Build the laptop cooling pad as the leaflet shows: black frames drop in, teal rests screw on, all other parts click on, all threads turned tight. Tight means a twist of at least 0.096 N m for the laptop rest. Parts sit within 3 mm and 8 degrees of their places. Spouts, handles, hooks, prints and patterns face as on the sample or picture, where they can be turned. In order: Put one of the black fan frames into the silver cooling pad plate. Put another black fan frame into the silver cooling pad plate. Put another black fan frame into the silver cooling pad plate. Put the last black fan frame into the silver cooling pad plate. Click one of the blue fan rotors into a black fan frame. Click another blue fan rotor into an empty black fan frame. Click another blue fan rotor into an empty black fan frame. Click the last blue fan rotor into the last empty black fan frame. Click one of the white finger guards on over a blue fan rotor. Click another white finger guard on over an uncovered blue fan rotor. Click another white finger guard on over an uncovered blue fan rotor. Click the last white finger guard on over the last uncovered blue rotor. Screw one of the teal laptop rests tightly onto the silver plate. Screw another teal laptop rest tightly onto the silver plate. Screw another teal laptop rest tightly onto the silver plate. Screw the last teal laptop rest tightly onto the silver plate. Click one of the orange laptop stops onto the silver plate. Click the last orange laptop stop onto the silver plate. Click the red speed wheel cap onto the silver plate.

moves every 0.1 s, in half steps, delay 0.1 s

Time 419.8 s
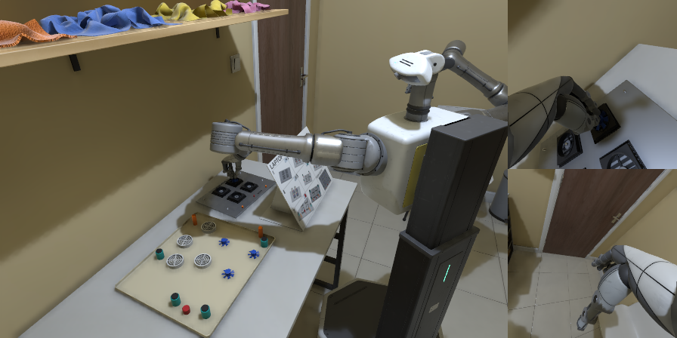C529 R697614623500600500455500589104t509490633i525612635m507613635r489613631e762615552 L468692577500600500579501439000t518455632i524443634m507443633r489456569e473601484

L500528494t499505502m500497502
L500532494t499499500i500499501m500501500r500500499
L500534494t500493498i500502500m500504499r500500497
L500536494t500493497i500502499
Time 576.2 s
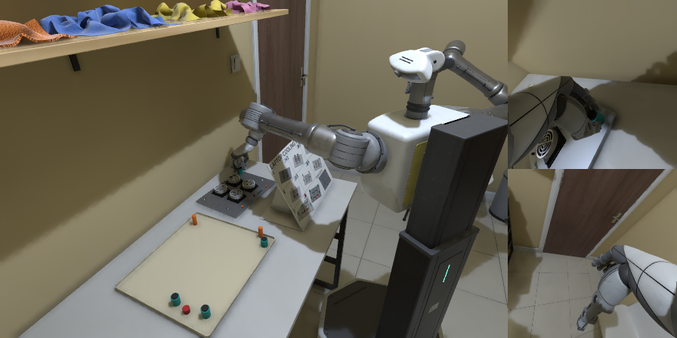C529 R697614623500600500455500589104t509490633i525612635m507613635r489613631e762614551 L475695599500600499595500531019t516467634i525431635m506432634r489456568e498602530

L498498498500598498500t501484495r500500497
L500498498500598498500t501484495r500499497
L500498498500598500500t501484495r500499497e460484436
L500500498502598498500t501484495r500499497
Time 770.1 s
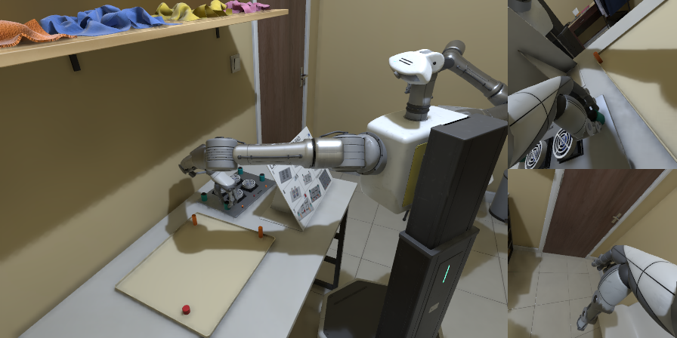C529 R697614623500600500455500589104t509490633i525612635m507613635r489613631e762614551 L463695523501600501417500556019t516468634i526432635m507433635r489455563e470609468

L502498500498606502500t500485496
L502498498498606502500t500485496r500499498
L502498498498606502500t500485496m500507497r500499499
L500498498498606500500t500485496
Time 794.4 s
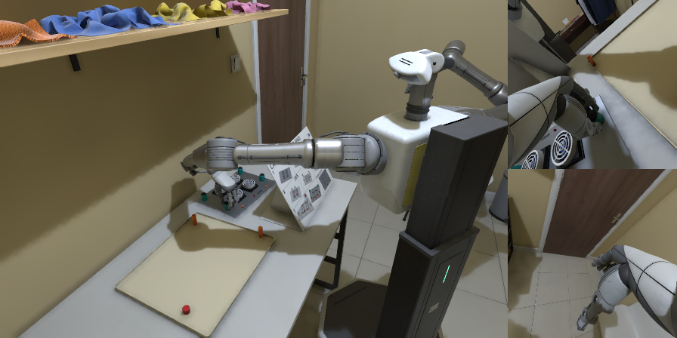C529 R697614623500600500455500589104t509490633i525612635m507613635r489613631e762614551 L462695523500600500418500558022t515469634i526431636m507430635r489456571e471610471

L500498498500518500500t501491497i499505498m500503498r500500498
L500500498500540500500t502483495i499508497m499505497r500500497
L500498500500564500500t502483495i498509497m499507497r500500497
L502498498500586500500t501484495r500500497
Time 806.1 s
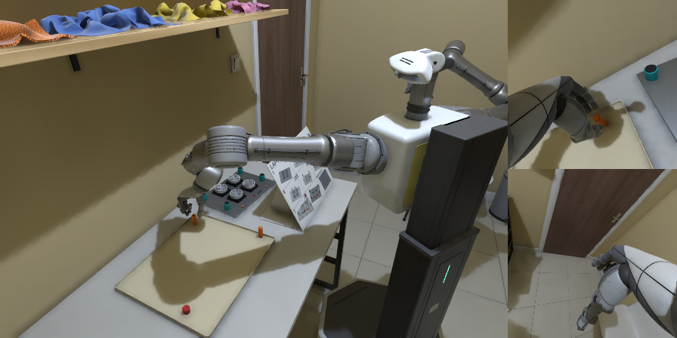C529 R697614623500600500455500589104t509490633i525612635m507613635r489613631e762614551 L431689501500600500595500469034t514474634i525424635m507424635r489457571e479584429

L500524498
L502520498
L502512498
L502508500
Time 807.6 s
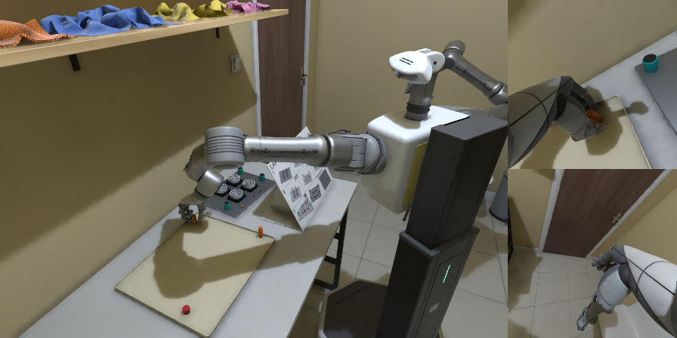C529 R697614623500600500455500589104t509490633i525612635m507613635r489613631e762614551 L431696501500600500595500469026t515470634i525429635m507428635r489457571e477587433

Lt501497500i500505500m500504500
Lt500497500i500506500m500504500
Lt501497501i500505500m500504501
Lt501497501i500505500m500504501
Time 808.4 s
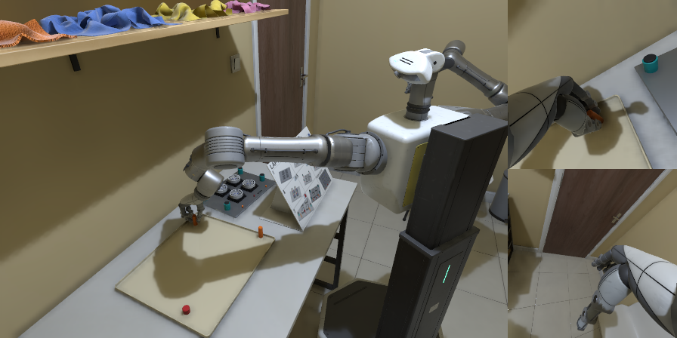C529 R697614623500600500455500589104t509490633i525612635m507613635r489613631e762614551 L431696501500600500595500469011t516464635i526438636m507437636r489457571e477587433

L502500498t501492497i499505498
L502496500t501492497m500503498r500500497
L504482500t500492498r500500497
L508466504500498500500t500492498i499505498m500504499r500500497
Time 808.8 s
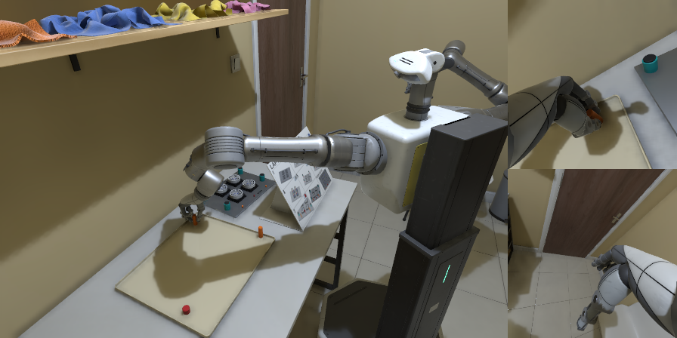C529 R697614623500600500455500589104t509490633i525612635m507613635r489613631e762614551 L431695502500600500595500469009t516463634i526438635m507437635r489457568e477587433

L520454514500490500500t500492498i499506498r500500497
L536448528500480500500t500491498r500499497
L554454544500472500500t501490497r500499497e494490528
L566466554498466500500t501489497m499504498r500499497e486494554
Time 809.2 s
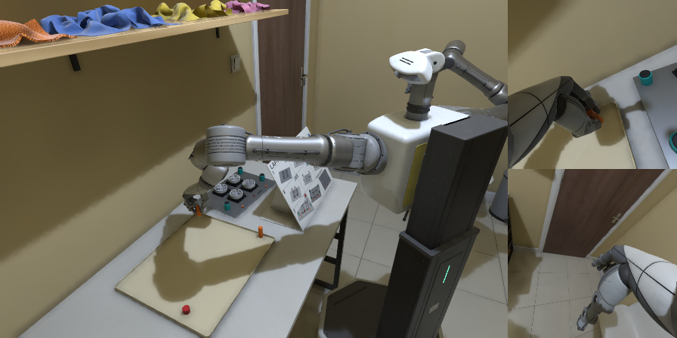C529 R697614623500600500455500589104t509490633i525612635m507613635r489613631e762614551 L437686506500600501598500479009t516463634i526439635m507437635r489456564e479584431

L568476558498464500500t501489497i498506498
L568486554498464500500t501489497r500499498
L564492552500464500500t501489497m500504498
L562494550500462500500t500489497i499507498r500499499
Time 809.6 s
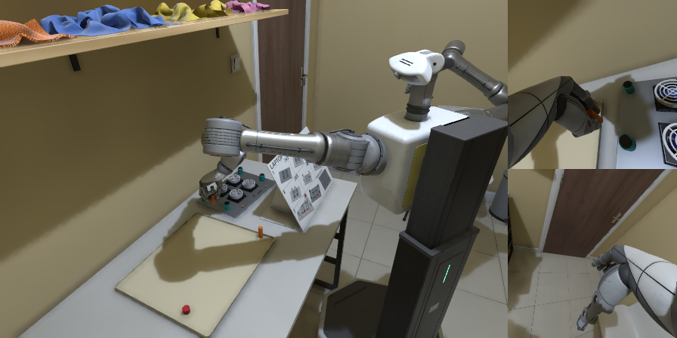C529 R697614623500600500455500589104t509490633i525612635m507613635r489613631e762614551 L451681518500600500600500506009t516463634i525438635m506438635r489455561e475584444

L560498548498462500500t500489497r500498499
L558500548498464500500t500489497
L558500546500464500500t500489497e498508594
L558498544500464498500t500489497
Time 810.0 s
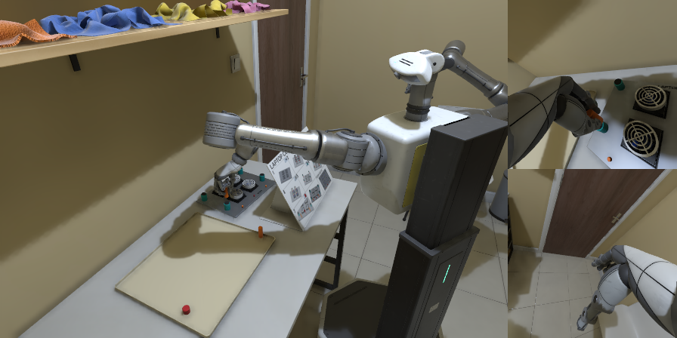C529 R697614623500600500455500589104t509490633i525612635m507613635r489613631e762614551 L464681529499600500594501533008t516463634i526439636m506438635r489453560e473586462

L556498544500464498500t500489496
L556500546500462500500t500489496
L556500546500464500500t500489496
L558500546500464498500t500490497
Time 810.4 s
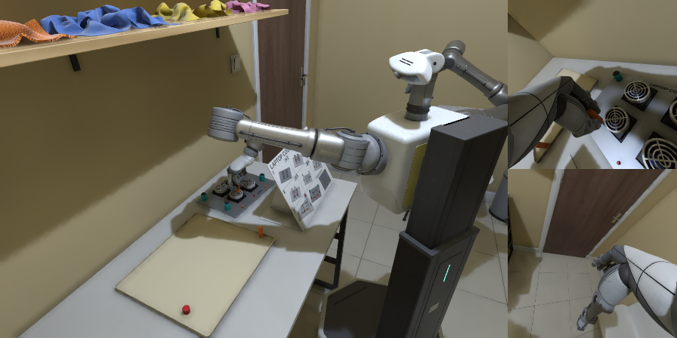C529 R697614623500600500455500589104t509490633i525612635m507613635r489613631e762614551 L477681539499600500581500558008t516463634i526439636m506437635r489453560e474589481

L560502548500464500500t500490497
L562504550500464500500t500490497
L566506554500464498500t500489497
L568508554500464498500t500489497e534524580
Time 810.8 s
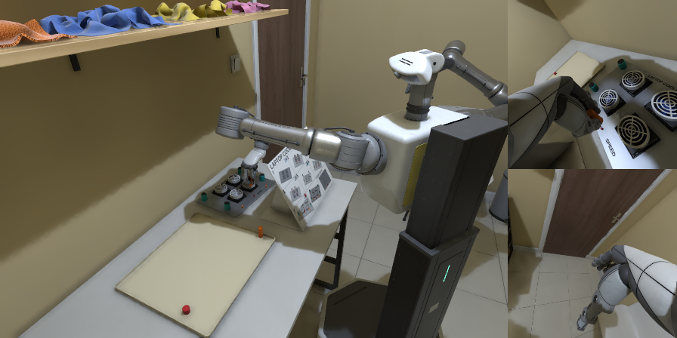C529 R697614623500600500455500589104t509490633i525612635m507613635r489613631e762614551 L490682550499600500562500579008t516463634i526439636m506438635r489453560e478594498

L564514552500468500500t500490497e538520578
L558518546500474500500t500489497i498507497e538514568
L544524534502484500500t500489497e530514550
L528526522502492498500t500489497e520518532
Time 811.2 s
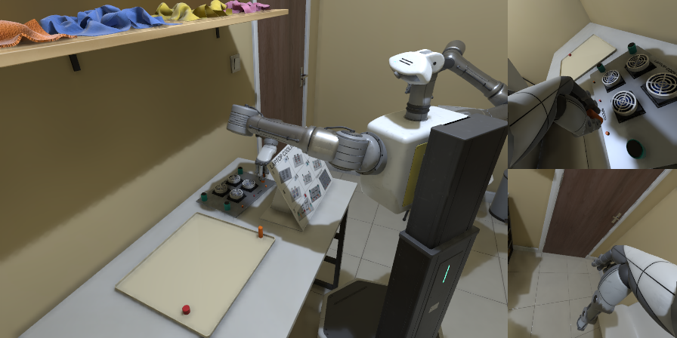C529 R697614623500600500455500589104t509490633i525612635m507613635r489613631e762614551 L504685562499600499543501590008t516463634i526439635m506438635r489453560e486598515

L514522508t500489497m500503499
L504518500t500489497
L500510498t500489497
L500504498t500489497
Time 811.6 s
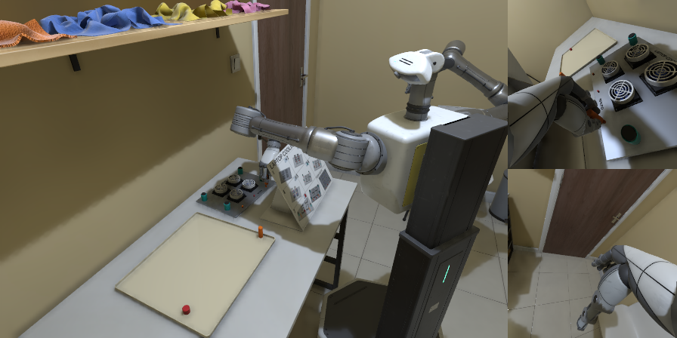C529 R697614623500600500455500589104t509490633i525612635m507613635r489613631e762614551 L507690564500600499541500591009t516463634i526439635m507437635r489453560e489602519

Lt499489497
L500500498t499489497
Lt499489497
Lt499489497
L498498498t499489497
Lt499489497
L498498498t499489497
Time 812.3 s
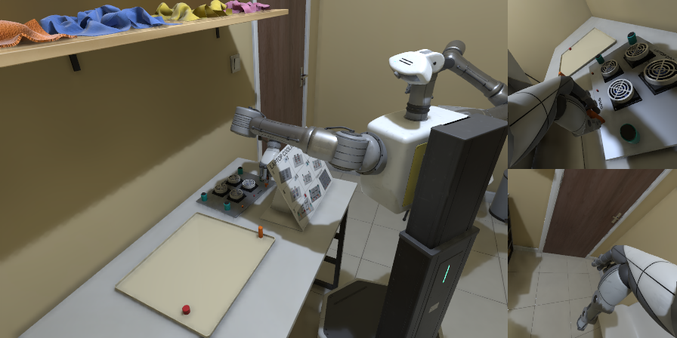C529 R697614623500600500455500589104t509490633i525612635m507613635r489613631e762614551 L507691564500600500541500591009t516463634i526439635m507437635r489453560e489602519

Lt499489497
Lt499489497
Lt499489497
Lt499489497
Lt499489497
L498500498t499489497
L496504498t499489496
L496506500t499489496
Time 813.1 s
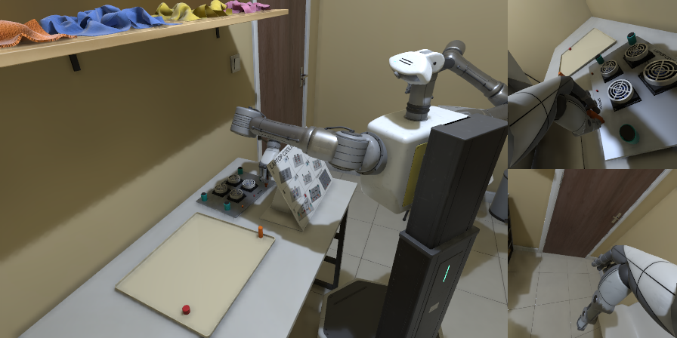C529 R697614623500600500455500589104t509490633i525612635m507613635r489613631e762614551 L506691564500600500541500591009t516463635i526439635m507437635r489453560e489602519

L498508500t499489497
L498510498t499489497
L498508496t499489497
L498506496t499489497
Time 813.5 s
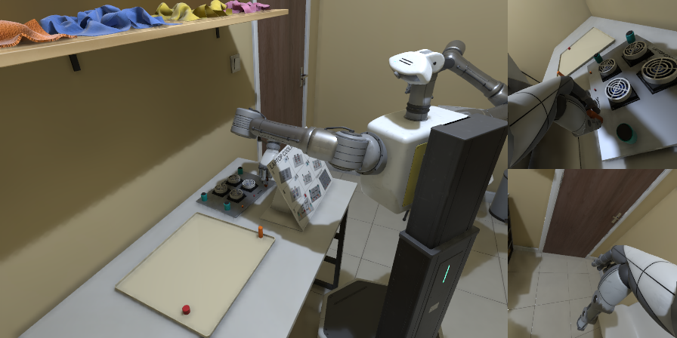C529 R697614623500600500455500589104t509490633i525612635m507613635r489613631e762614551 L506693564500600500541500591009t516463634i526439635m507437635r489453560e489603520

L500504498t498489497
L500504498t498489497
Lt498489497
Lt498489497
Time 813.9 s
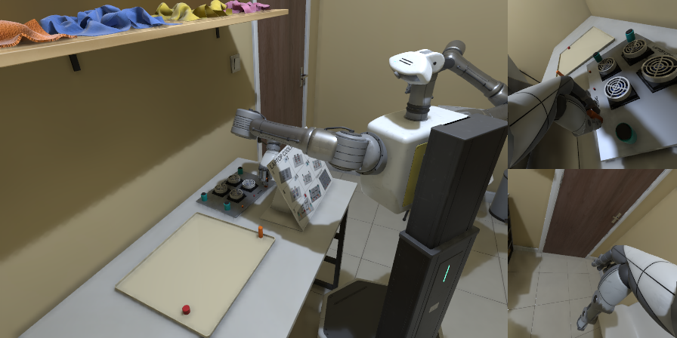C529 R697614623500600500455500589104t509490633i525612635m507613635r489613631e762614551 L506694564500600500541500591009t516463635i526439635m507437635r489453560e489604520

Lt498489497
Lt498489496
Lt498489496
Lt498489496
Lt498489497
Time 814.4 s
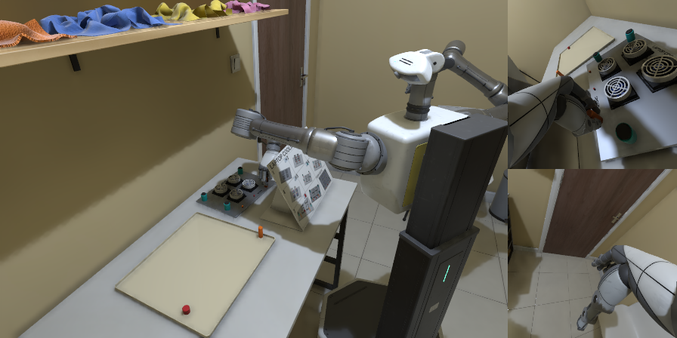C529 R697614623500600500455500589104t509490633i525612635m507613635r489613631e762614551 L506694564500600500541500591009t516463634i526439635m507437635r489453560e489604520

Lt498489497
L500500498t498489497
Lt498489497
Lt498489497
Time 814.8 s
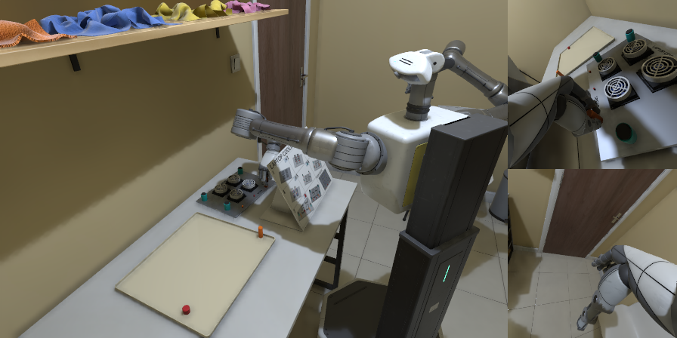C529 R697614623500600500455500589104t509490633i525612635m507613635r489613631e762614551 L506694564500600500541500591009t516463634i526439635m507437635r489453560e489604520

Lt498489497
Lt498489497
Lt498492497i499505498m500502499
Lt499497499i500502499m500501499
Lt500501500i500499500m500499500
hold
Lt500501500i500499500m500499500
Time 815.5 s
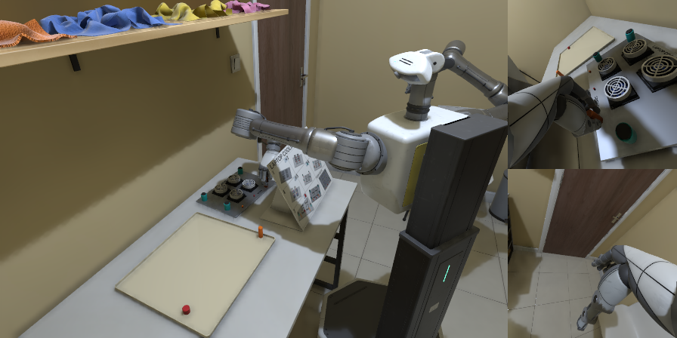C529 R697614623500600500455500589104t509490633i525612635m507613635r489613631e762614551 L506694564500600500541500591011t516464635i526438635m507436635r489453560e489604520

Lt500501500i500499500m500499500
L500498498t500503500i500497500m500497500
L500490498t499506500i500492500m500492500r500502503
L500480496t499504500r500503507
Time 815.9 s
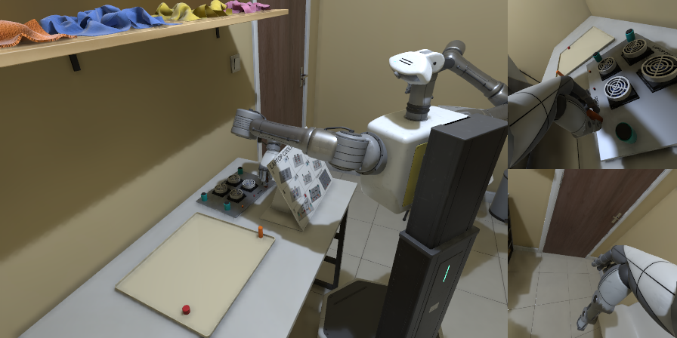C529 R697614623500600500455500589104t509490633i525612635m507613635r489613631e762614551 L506694564500600500541500591015t516466635i526435635m507434635r489453560e489604520

L500470496m500496500r500503507
L500466496r500502507
L500470496r500501505
L500478496
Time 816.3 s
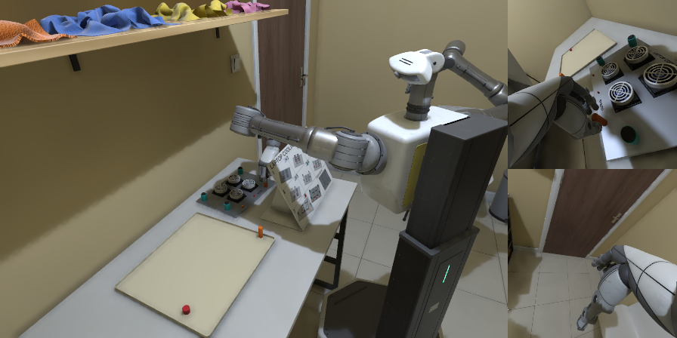C529 R697614623500600500455500589104t509490633i525612635m507613635r489613631e762614551 L506688564500600500541500591024t515470635i526429635m507429635r489457568e489601519

hold
hold
hold
L500498498500498500500t501495499i499503500m500503500
L500498498t501494500i499505500m500504501
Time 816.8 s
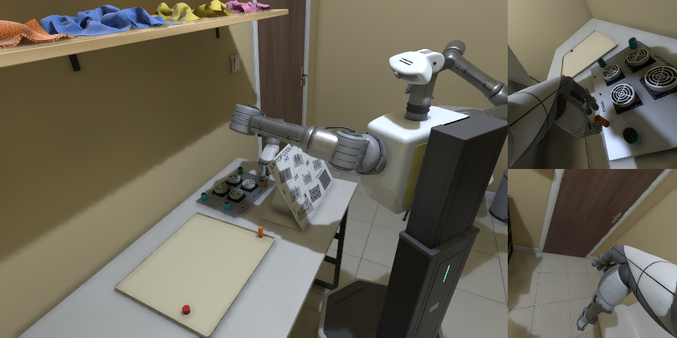C529 R697614623500600500455500589104t509490633i525612635m507613635r489613631e762614551 L506686564500600500541500591024t515470635i526429635m507429635r489457571e488599518

Li500505500
Lt501496500i500505500m500505500
Lt501495500i500505500m500506500
Li500505500m500506500
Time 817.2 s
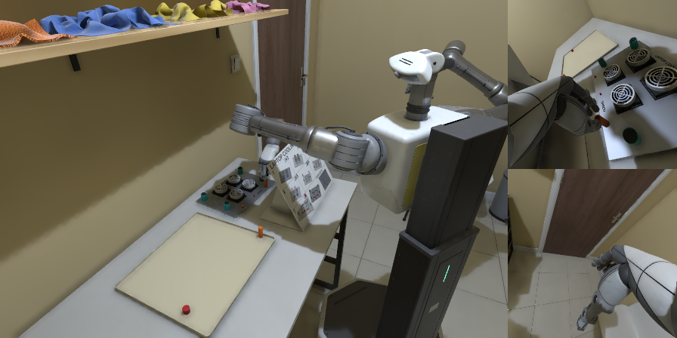C529 R697614623500600500455500589104t509490633i525612635m507613635r489613631e762614551 L506686564500600500540500592014t516464635i526434635m507433636r489457571e488600518

Lt500495499i500503499m500502499
Lt502482494i498509497m500509496r500499498
L500504498t500500501i500501500m500501500r500500501
L500508498t499504501r500500501
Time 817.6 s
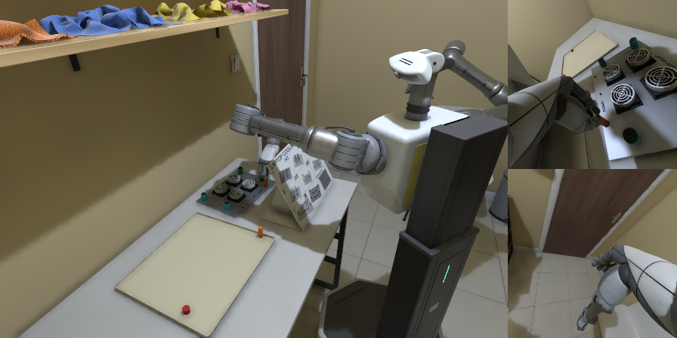C529 R697614623500600500455500589104t509490633i525612635m507613635r489613631e762614551 L506686564500600500540500592000t518456633i525440634m507439634r489457570e488600518

L498512496
L498516496
L498520498t499503500m501495503
L498524498m501493504
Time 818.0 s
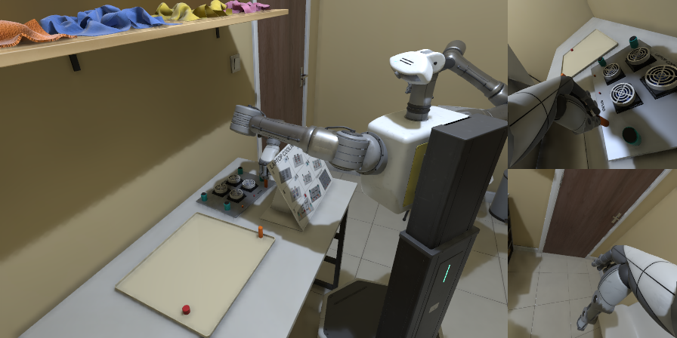C529 R697614623500600500455500589104t509490633i525612635m507613635r489613631e762614551 L507687564500600500540500592001t517459634i526440635m506444632r489457571e489600519

L498528498t499503501m501492505
L498532500t500497500i500502500m500495504
L498532500t501489497i499506498m500499502r500500497
L498534498t500493498i499504499m500498503
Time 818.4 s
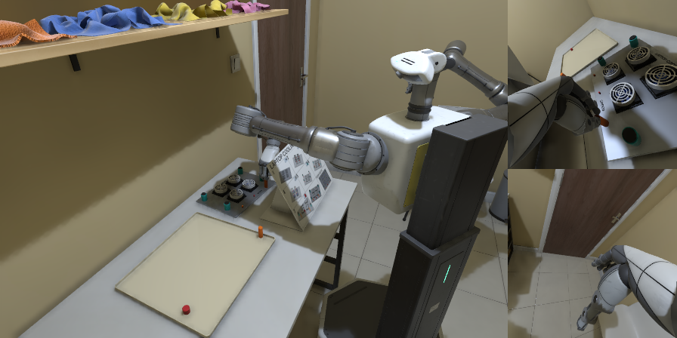C529 R697614623500600500455500589104t509490633i525612635m507613635r489613631e762614551 L506688564500600500540500592001t517459633i526440635m507444631r489457571e489601519

L498534498t500496499i499502499m500498503r500500497
Lt500497499r500499498
Lt500497499
Lt500496499
L498530498t500496499
L498512498t499500500i500499499m500495504r500500501
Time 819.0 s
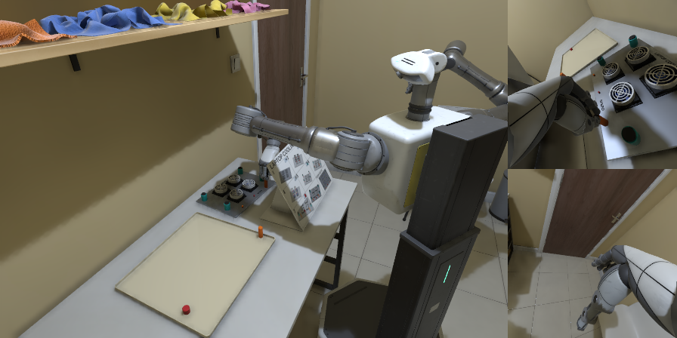C529 R697614623500600500455500589104t509490633i525612635m507613635r489613631e762614551 L507688564500600500540500592000t517457633i525440635m506443630r489456567e489601519

L496490494t498507501i500493500m501490505r500501503
L482474482500498500500t498512501i501489500m501486504r500501504
L466464462500492502500t498513501i500490501m501487503
L450466442500480502500t499508501m500494501
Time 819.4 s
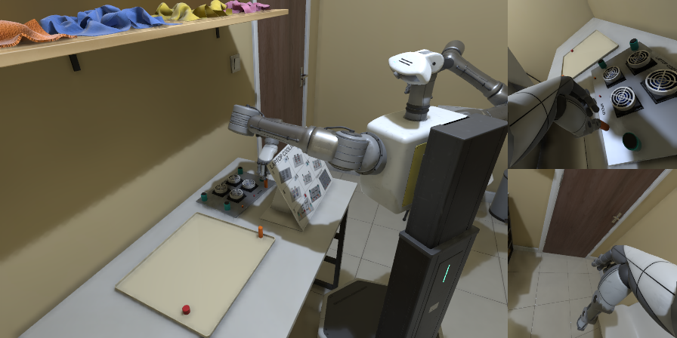C529 R697615624500600500455500589104t509490633i525612635m507613635r489613631e762614551 L504684562500600500539500592017t516465634i526432635m507432635r489457571e487599517

L438474428500470500500
L436484418500462498500i500499500
L440492414500456500500
L450494410498450500500e470494414
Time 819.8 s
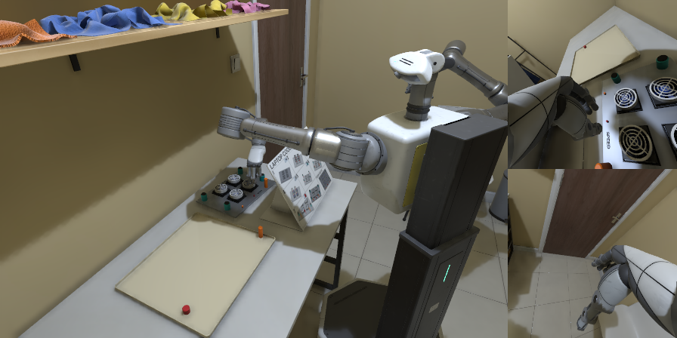C529 R697614623500600500455500589104t509490633i525612635m507613635r489613631e762614551 L491680546500600500515500599026t515471634i525429635m507428636r489457571e479595500

L460496406498446500500e476490414
L470498402500444500500
L480498400500442500500
L492500398500440498500
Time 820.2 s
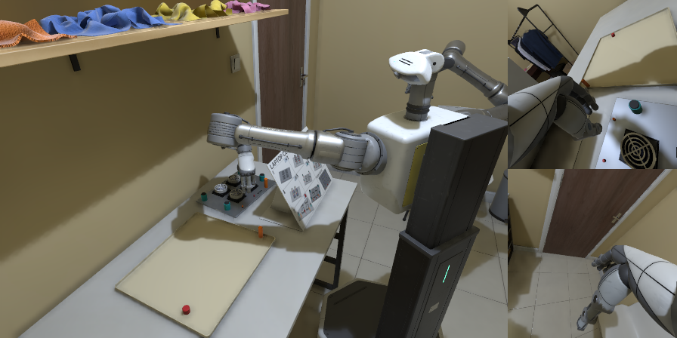C529 R697614623500600500455500589104t509490633i525612635m507613635r489613631e762614551 L483679526499600500474499597026t515471635i525428635m507428636r489457571e473593480

L504502398500440498500
L516502400498444500500
L526502402498448500500
L536506404500454498500
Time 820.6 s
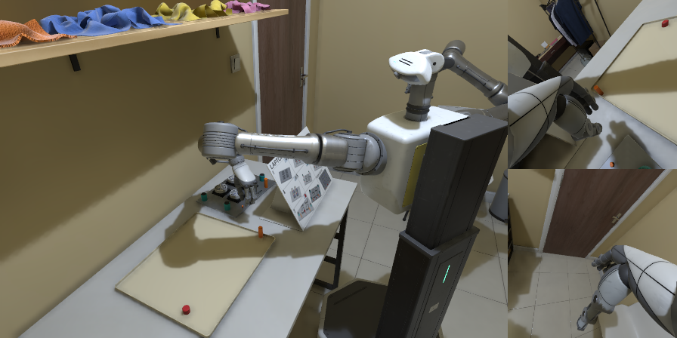C529 R697614623500600500455500589104t509490633i525612635m507613635r489613631e762614551 L484679504499600500436500576026t515471635i525428635m507428636r489457571e472591455

L542508408500460498500
L542512418500468498500
L540514432500476498500
L534516450500486498500
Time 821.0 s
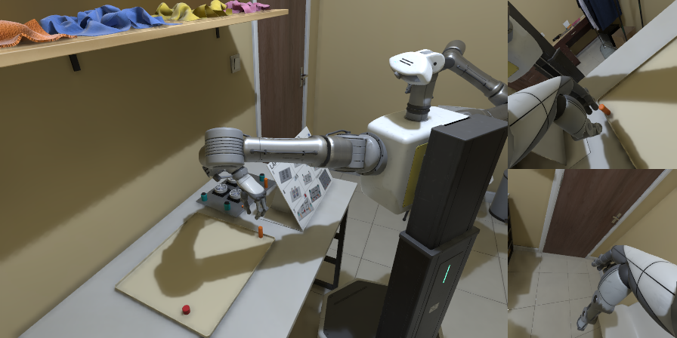C529 R697614623500600500455500589104t509490633i525612635m507613635r489613631e762614551 L493682485499600500417500555026t515471635i525428635m507428636r489457571e477587434

L524518466
L514518480
L506514490
L504510496500500500500
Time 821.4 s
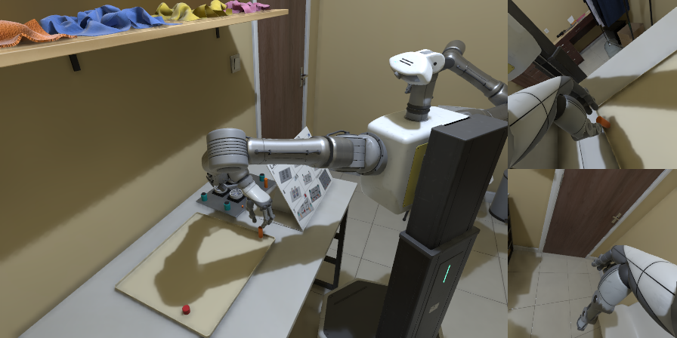C529 R697614623500600500455500589104t509490633i525612635m507613635r489613631e762614551 L497685479500600500414500552026t515471635i525428635m507428636r489457571e479586428

hold
hold
L500500498
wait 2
L500510500
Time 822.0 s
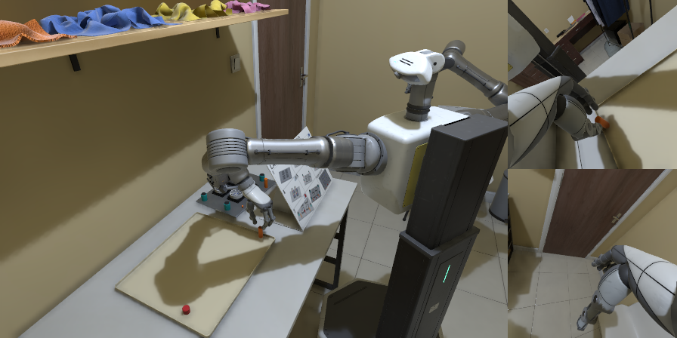C529 R697614623500600500455500589104t509490633i525612635m507613635r489613631e762614551 L497687478500600500414500552026t515471635i525428635m507428636r489457571e479587428

L498520498
L498526498
L500528500
L500524498
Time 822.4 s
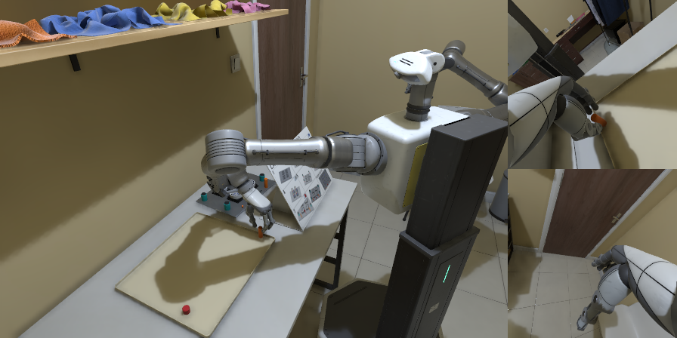C529 R697614623500600500455500589104t509490633i525612635m507613635r489613631e762614551 L497691479500600500414500552026t515471635i525428635m507428636r489457571e478588430

L500520498
L502514498
L502508498
L500504498
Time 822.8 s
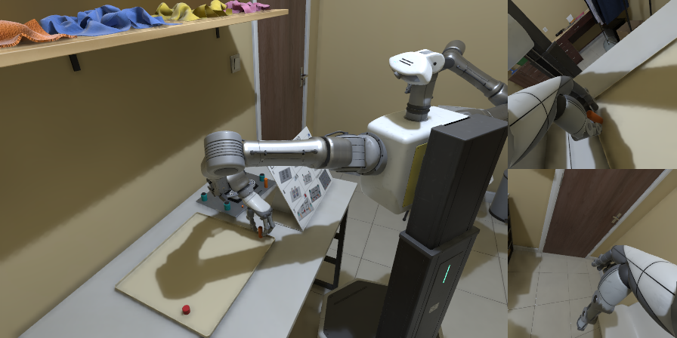C529 R697614623500600500455500589104t509490633i525612635m507613635r489613631e762614551 L497695478500600500414500552026t515471635i525428635m507428636r489457571e477590432

L500502498
hold
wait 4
L502498500
hold
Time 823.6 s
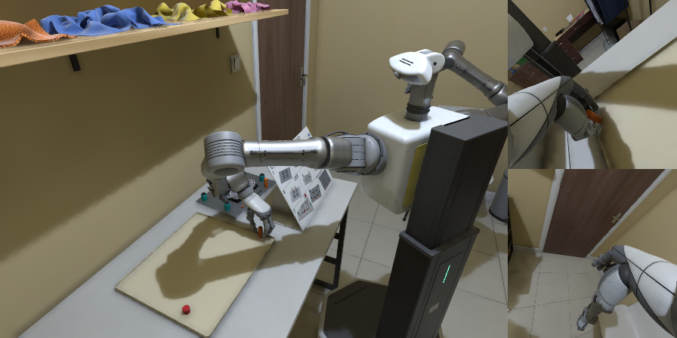C529 R697614623500600500455500589104t509490633i525612635m507613635r489613631e762614551 L497696478500600500414500552026t515471635i525428635m507428636r489457571e477591433

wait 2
Lt501495500i500503500m500504500
L500500498500498500500t501494500i500505500m500505500
Lt501494500m500506500
Lt501495500i500505500m500506500
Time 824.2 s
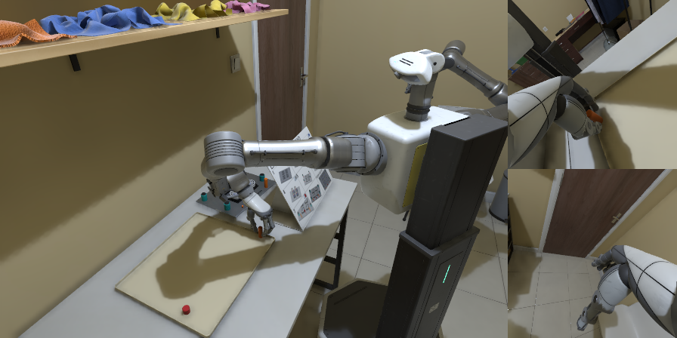C529 R697614623500600500455500589104t509490633i525612635m507613635r489613631e762614551 L497696479500600500414500551020t516467635i525431635m507431636r489457571e477591433

Lt501495500i500505500m500506500
Lt501495500i500505500
Lt500498499i500501500m500502499
Lt501494498i500501499m500504498r500500499
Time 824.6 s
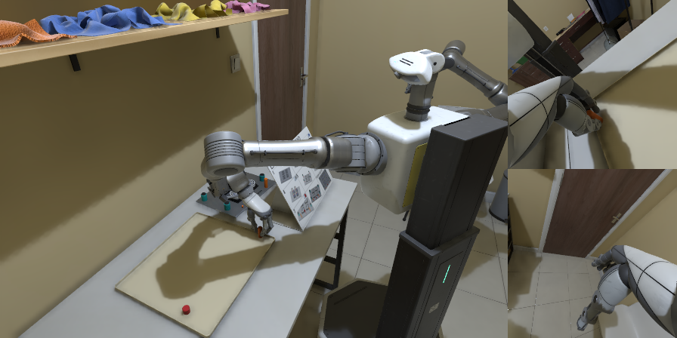C529 R697614623500600500455500589104t509490633i525612635m507613635r489613631e762614551 L497696479500600500414500551011t516464635i525437636m507436636r489457571e477591432

Lt501489496i499503498m499506497r500500497
Lt501488496
L502496498t501488497i499504499m499507497r500500497
L500484500t500493498i500502499m500506497r500500497
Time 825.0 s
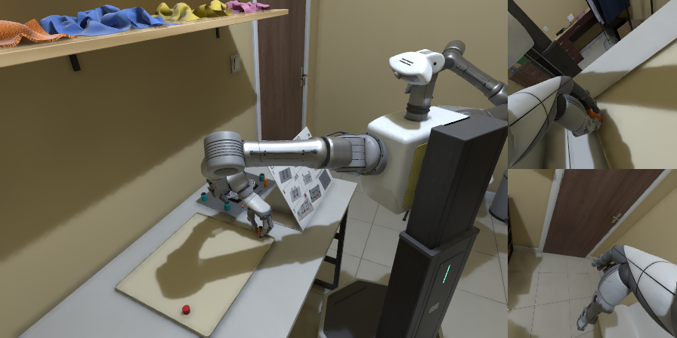C529 R697614623500600500455500589104t509490633i525612635m507613635r489613631e762614551 L497696479500600500414500551009t517462634i525437635m506436636r489457569e477591433

L494470504t500494498r500500497
L482460518500502500500t500493498r500500497
L468458534500504500500t500493498r500499497e496490518
L454466554500506500500t500491498r500499497
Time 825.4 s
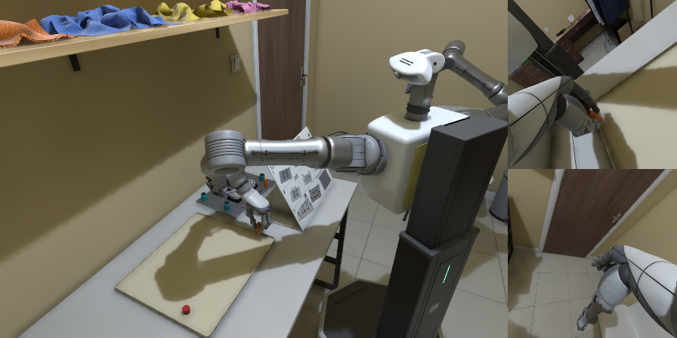C529 R697614623500600500455500589104t509490633i525612635m507613635r489613631e762614551 L495690480500600500414500551009t516462634i525437634m507436636r489457565e478589431

L446476570500508500500t500490497i499503500m500506498r500499497
L448488580500510500500t500489496m500507497
L456494586500510500500t500489496i499504499r500499498
L466498592500510502500t500490497
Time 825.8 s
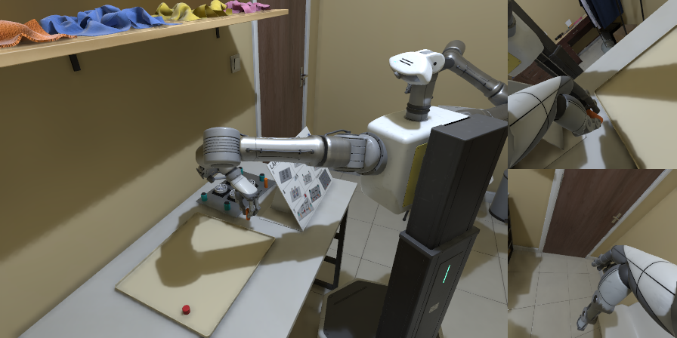C529 R697614623500600500455500589104t509490633i525612635m507613635r489613631e762614551 L484685495501600500417501556009t517462634i525437635m507436636r489455562e474591443

L476502592500510502500t500490497r500498499
L488506586502510502500t500490497e492522586
L496510574t500489497e498514576
L500514556502504502500t500489497e500514560
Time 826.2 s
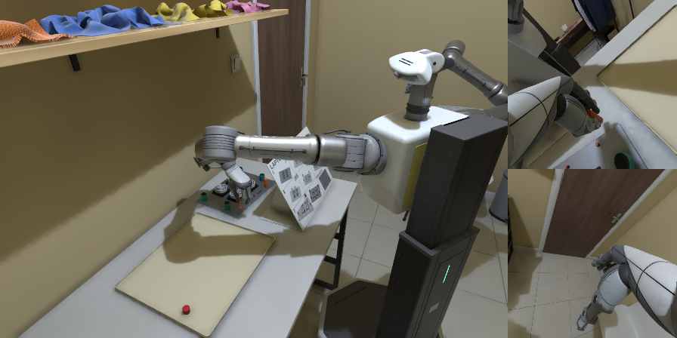C529 R697614623500600500455500589104t509490633i525612635m507613635r489613631e762614551 L479685515501600499422501562009t516462634i525438635m507436636r489454560e471596461

L502516538t500491497i500502499e500518544
L502518520t499492498m499506498
L500516506t499493498i500501500
L500508500t499493498
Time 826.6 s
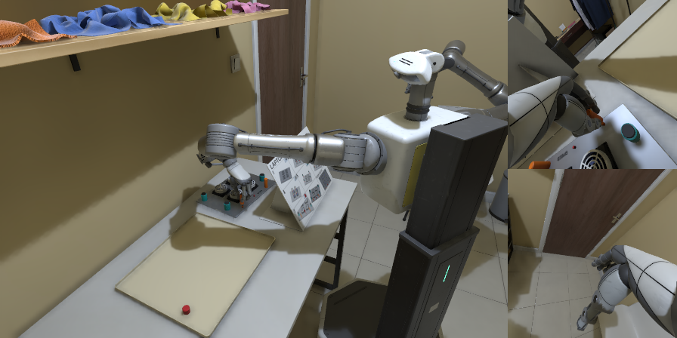C529 R697614623500600500455500589104t509490633i525612635m507613635r489613631e762614551 L479689524500600500423500564009t516462634i525438635m507436636r489453560e471599471

L502504500t499493498
Lt499493498i499502499
Lt499493498
Lt499493498
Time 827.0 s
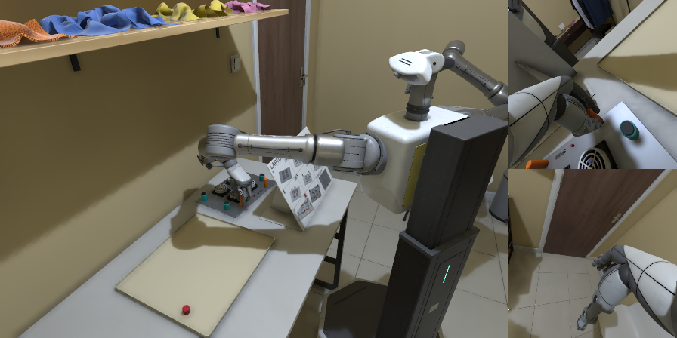C529 R697614623500600500455500589104t509490633i525612635m507613635r489613631e762614551 L479691525500600500423500564009t516462634i525437635m506436636r489453560e471600472

Lt499493498
Lt499493498
L500502498t499493498
L500504498t499493498
L500508498t499493498m500506497
